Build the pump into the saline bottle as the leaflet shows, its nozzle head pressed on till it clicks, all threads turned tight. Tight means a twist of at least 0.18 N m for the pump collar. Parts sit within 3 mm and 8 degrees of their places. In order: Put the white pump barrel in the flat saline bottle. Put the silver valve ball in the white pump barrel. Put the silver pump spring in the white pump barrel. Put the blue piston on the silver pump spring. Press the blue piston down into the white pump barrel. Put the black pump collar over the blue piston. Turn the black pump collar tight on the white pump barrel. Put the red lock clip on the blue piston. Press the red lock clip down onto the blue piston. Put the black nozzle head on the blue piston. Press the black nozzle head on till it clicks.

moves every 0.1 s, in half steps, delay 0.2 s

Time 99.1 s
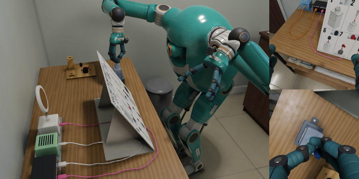C534 R473654552496598482429484431000t500495644i512500643m488508646e458602636 L551624439432561458450503587126t500575645i512426647m488426647e640644454

hold
hold
hold
Rt500516492m500478489
hold
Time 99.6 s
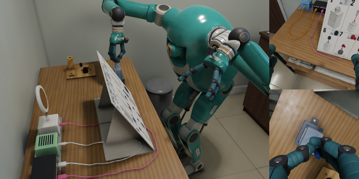C534 R473653552495598481429484431000t500495644i512500643m488508646e458602636 L551624439432561458450503587126t500575645i512426647m488426647e640644454

hold
hold
hold
hold
hold
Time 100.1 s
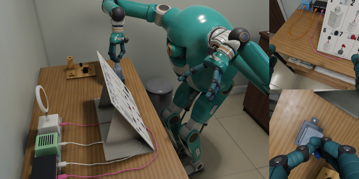C534 R473653552495598481429484431000t500495644i512500643m488508646e458602636 L551624439432561458450503586126t500575645i512426647m488426647e640644454

hold
hold
hold
hold
hold
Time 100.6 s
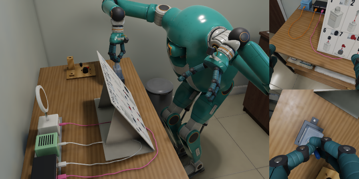C534 R473653552495598481429484431000t500495644i512500643m488508646e458602636 L551624439432561458450503586126t500575645i512426647m488426647e640644454

hold
hold
hold
Rt500515493m500477488
hold
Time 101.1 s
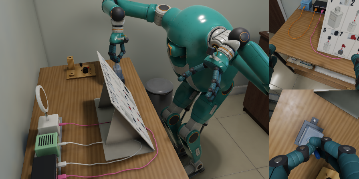C534 R473653552495598481429484431000t500495644i512500643m488508646e458602636 L551624439432561458450503587126t500575645i512426647m488426647e640644454

hold
hold
hold
hold
R500508500
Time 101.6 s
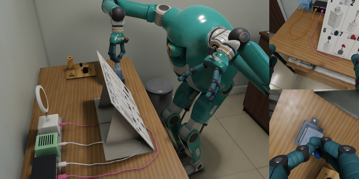C534 R473653552496598481429484431000t500495644i512500643m488508646e458602636 L551624439432561458450503586126t500575645i512426647m488426647e640644454

R500504500
hold
hold
hold
hold
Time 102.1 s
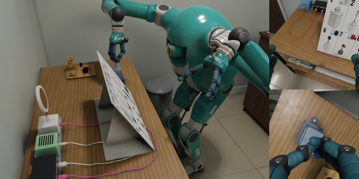C534 R473653552496598482429484431000t500495644i512500643m488508646e458602636 L551624439432561458450503586126t500575645i512426647m488426647e640644454

hold
hold
hold
Rt500512494i500493496m500482491
Rt500504498i500498499m500494497
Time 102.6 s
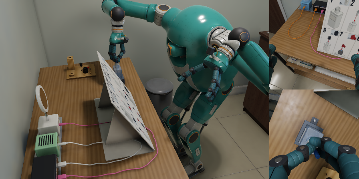C534 R473653552496598482429484431000t500495644i512500643m488508646e458602636 L551624439432561458450503587126t500575645i512426647m488426647e640644454

Rt500499500i500501500m500501500
Rt500498500i500502500m500502500
Rt500496500i500503500m500503500
R500504500t500495501i500504500m500503500
Rt500484502i500515502m500512500
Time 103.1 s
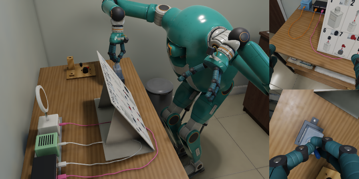C534 R473653552496598482429484431000t500494644i512502644m488511647e458602636 L551624439432561458450503587126t500575645i512426647m488426647e640644454

Rt500471502i500524503m500520500
Rt500460500i500530502m500524500
Rt500460499i500523501m500517500
Rt500487500
Rt500503501
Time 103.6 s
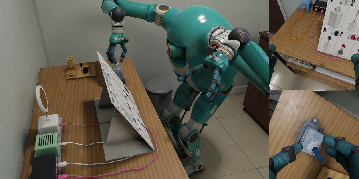C534 R473654552496598482429485431048t500464645i512527646m488531647e458602635 L551624439432561458450503586126t500575645i512426647m488426647e640644454

Rt500510502
hold
hold
R500492500
R500482502
